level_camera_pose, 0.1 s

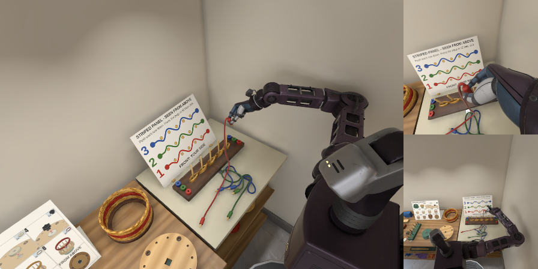R 75 601 717, -61 69 -40, -31 25 92, 3, tips 12 29 104, 14 52 105, 6 38 53, -9 36 47, -18 35 43. Base. Camera 908, -5 68 73, 100 8 0
R519650429439569460469525592003t500500500i500500500m500500500r500500500l500500500 B500500500

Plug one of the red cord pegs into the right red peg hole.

R523664439437572473482520596000t503515495i501485495r500500501l500499501
